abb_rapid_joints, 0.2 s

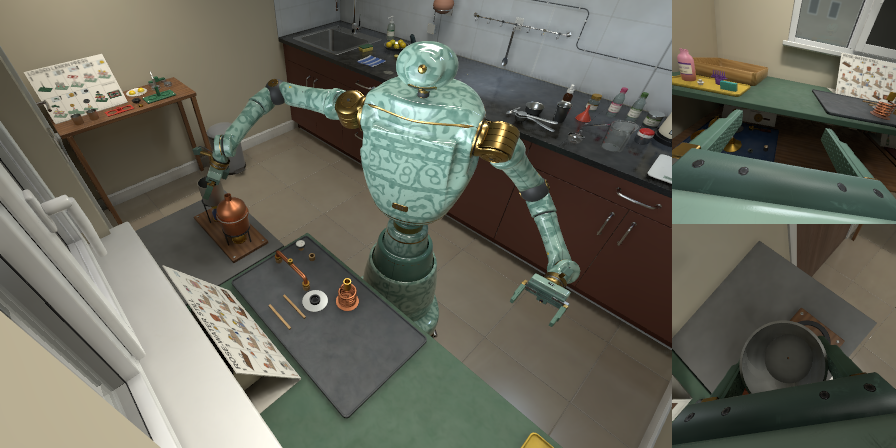R joints 66 95 -80 92 80 -65 -94, 386 -689 205, 27 -42 -87, -85 -53 0, 86. L joints -33 28 31 81 -49 67 -142, 290 498 86, 95 -31 -7, -31 -95 -5, 110. Torso joints 358. Base. Camera 1117 286 1058, -63 -36 -69, -48 88 -2
T_ROB_R: MoveAbsJ [66.3,95.2,-80.1,91.8,80.3,-64.8,-94.4], vmax, fine, tool0;
T_ROB_R: g_MoveTo 86.1;
T_ROB_L: MoveAbsJ [-33.1,27.5,31.0,80.6,-48.6,66.7,-141.6], vmax, fine, tool0;
T_ROB_L: g_MoveTo 110.0;
Set_torso [357.9];
Set_base [0.0,0.0,0.0];

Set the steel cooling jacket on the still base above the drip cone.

T_ROB_R: MoveAbsJ [65.4,96.7,-80.7,88.4,82.0,-60.6,-100.4], vmax, fine, tool0;
T_ROB_R: g_MoveTo 78.1;
T_ROB_L: MoveAbsJ [-33.0,27.5,31.0,80.5,-48.6,66.8,-141.6], vmax, fine, tool0;
Set_base [0.1,0.0,0.0];
